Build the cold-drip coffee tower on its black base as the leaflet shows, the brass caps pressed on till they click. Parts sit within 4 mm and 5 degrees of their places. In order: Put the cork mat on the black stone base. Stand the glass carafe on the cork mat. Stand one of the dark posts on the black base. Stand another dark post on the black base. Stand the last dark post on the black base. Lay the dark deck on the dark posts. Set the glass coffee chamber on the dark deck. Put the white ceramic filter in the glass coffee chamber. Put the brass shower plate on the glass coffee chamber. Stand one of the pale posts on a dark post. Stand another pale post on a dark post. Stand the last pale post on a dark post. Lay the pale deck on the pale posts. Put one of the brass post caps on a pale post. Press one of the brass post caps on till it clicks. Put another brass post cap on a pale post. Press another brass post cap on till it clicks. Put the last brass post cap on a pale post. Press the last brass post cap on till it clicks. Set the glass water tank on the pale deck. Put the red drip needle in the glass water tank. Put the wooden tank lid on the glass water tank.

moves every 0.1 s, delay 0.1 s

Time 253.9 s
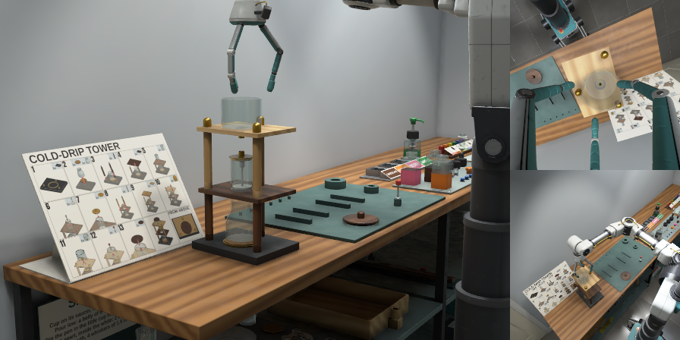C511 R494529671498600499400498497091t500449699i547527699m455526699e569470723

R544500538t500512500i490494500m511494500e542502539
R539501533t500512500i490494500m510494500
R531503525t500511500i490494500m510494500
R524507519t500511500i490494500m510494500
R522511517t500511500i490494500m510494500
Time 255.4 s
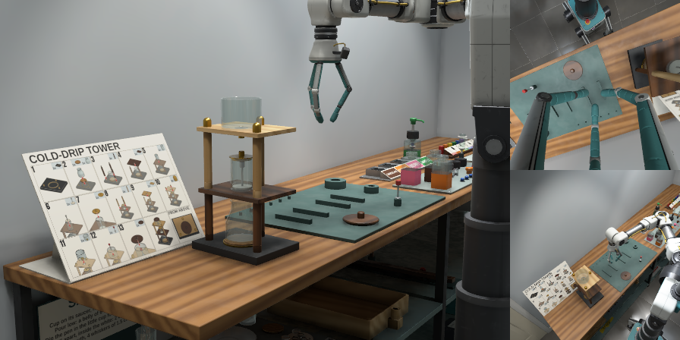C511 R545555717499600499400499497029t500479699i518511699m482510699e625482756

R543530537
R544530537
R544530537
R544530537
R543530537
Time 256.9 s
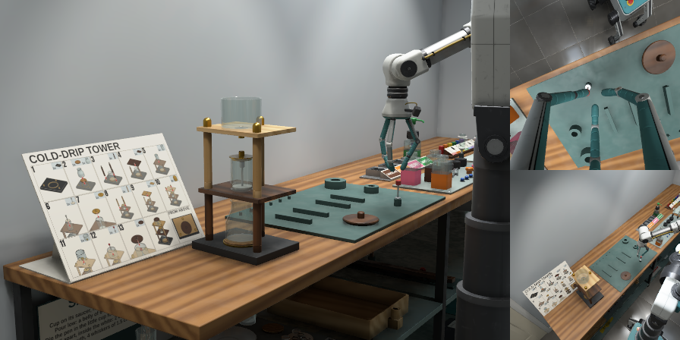C511 R602596768500600499400500497029t500479699i519511700m482511699e681482749

R508504505501500499500
hold
hold
hold
hold
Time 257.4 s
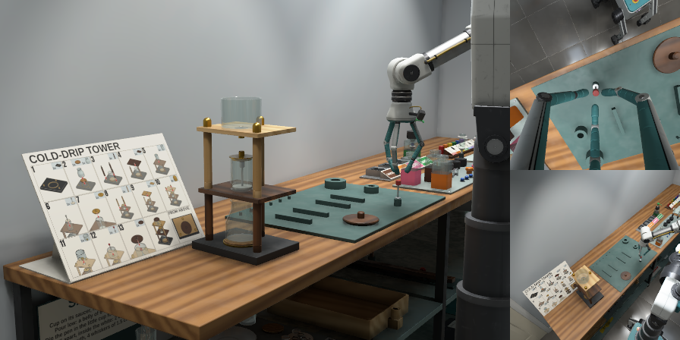C511 R605599770500600500400500497029t500479699i519511700m482511699e683481748

hold
R499498498
hold
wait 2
R500508498
R500517498500500501500
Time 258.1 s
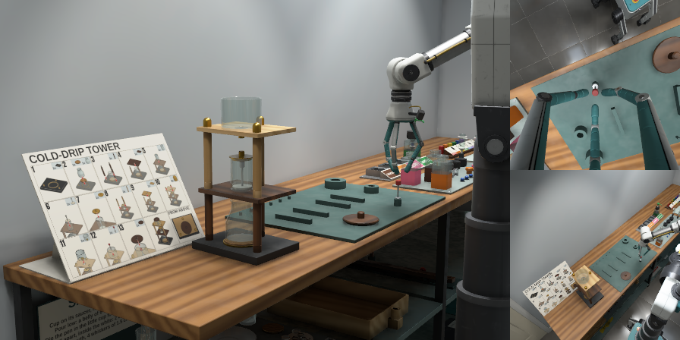C511 R604598770500600500400500497029t500479699i519511700m482511699e682481748

R500523499
R500522499
R500514498
hold
hold
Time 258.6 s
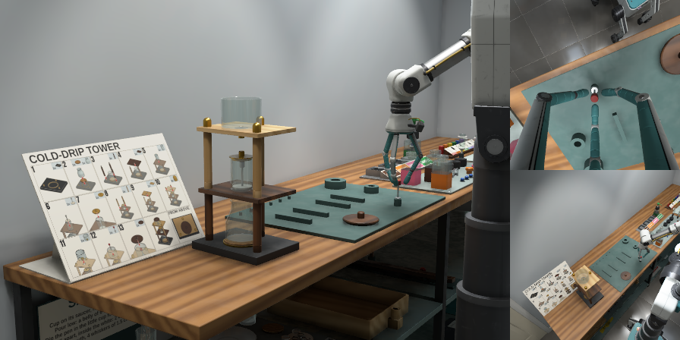C511 R604607770500600500400500497029t500479699i519511700m482511699e679484750

R501499499
hold
Rt500503500i498498500m501499500
Rt500505500i496497500m503498500
Rt500505500i495497500
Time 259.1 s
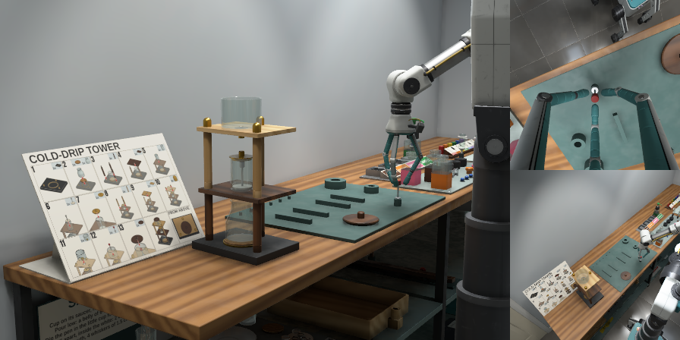C511 R604608770500600500400500497027t500481699i518510700m482510699e679484750

Rt500505500i495498500m503498500
Rt500505500i495498500m503498500
Rt500505500i495497500m503498501
Rt500505500i496497500m503498501
Rt500500499i500499500m504498500
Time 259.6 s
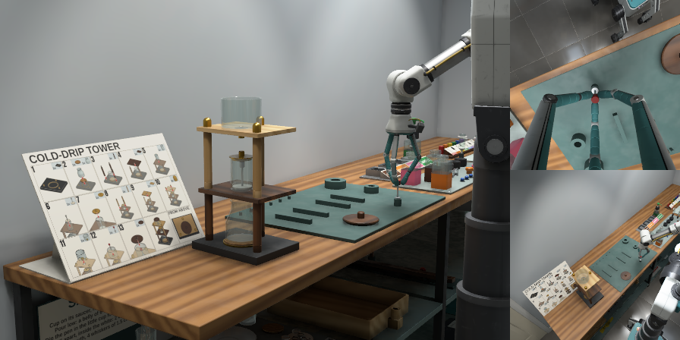C511 R604607770500600500400500497014t500488700i511507700m487507700e679484750

Rt500505498i493496497m506497497
R500499498t500510496i486492494m512493494
R500497498
R500488498
R501478498
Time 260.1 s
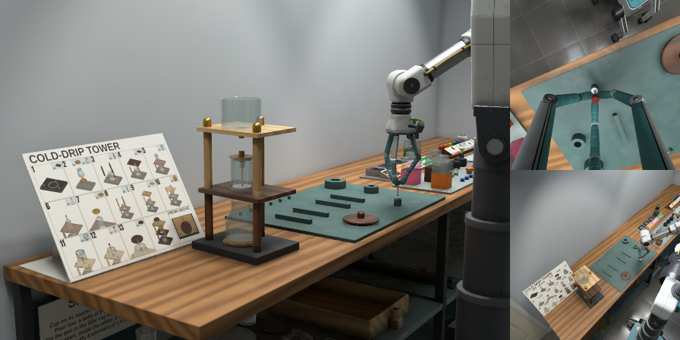C511 R604607770500600500400500497011t500489699i510506699m488507699e679484750

R501472499
R500473499
R500482498
R500491498
hold
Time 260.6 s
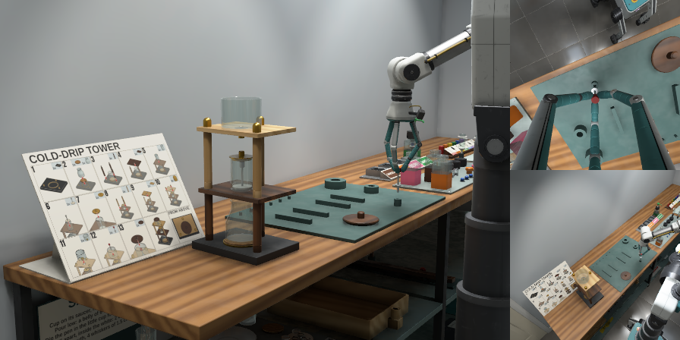C511 R604598770499600500400499497011t500489699i510506699m488507699e683481748

R500498499
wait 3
R492492490
R482484481
R470474471
R464469466
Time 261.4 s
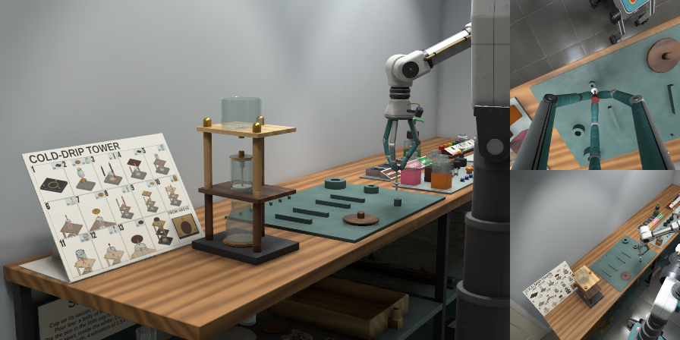C511 R602595768500600500400500497011t500489699i510506699m488507699e682481748

R460466462
R459465461
R459465460
R459465460
R459465460
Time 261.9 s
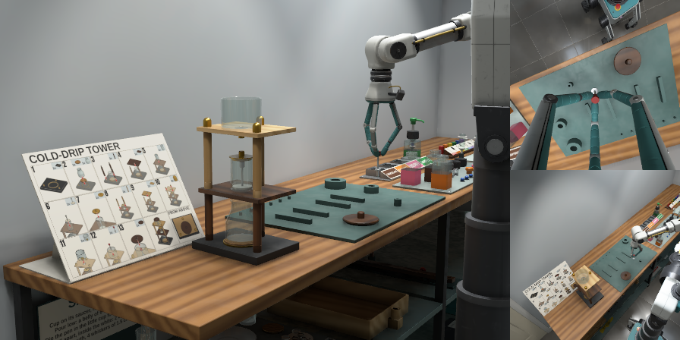C511 R584581752500600500400500497011t500489699i510506699m488507699e673484752

R459464461e462497510
R459465461e458494509
R459464461e456492508
R459466460499499501500
R459465461
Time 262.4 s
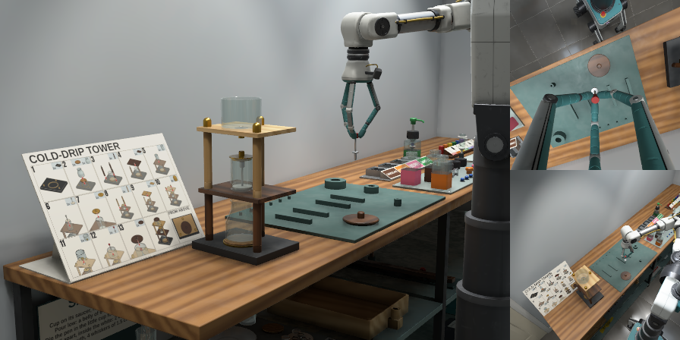C511 R565566735500600500400500497011t500489699i510506699m488507699e654484756

R459465461
R460465460
R459465460
R459465460e447487493
R459465461e447485490
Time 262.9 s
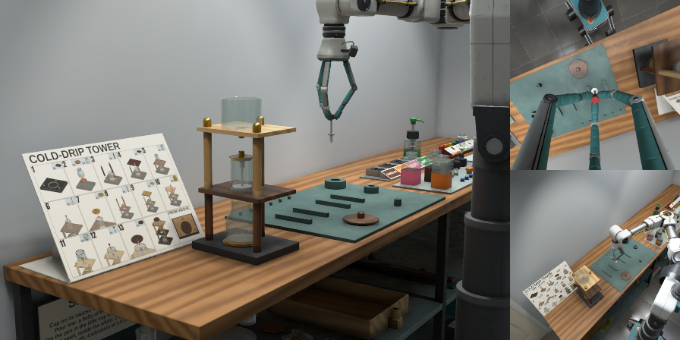C511 R546551718499600499400499497011t500489699i510506699m488506699e630482757

R459464461
R459464461m512495496
R460465460
R460465460500500501500e454481479
R460465460
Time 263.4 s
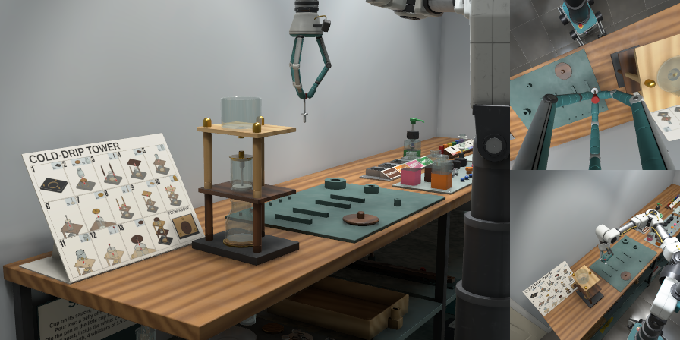C511 R528535701499600499400499497011t500489699i510506699m488507699e605475750

R460465461
R459465461
R460466461
R462468463
R469476468500500501500
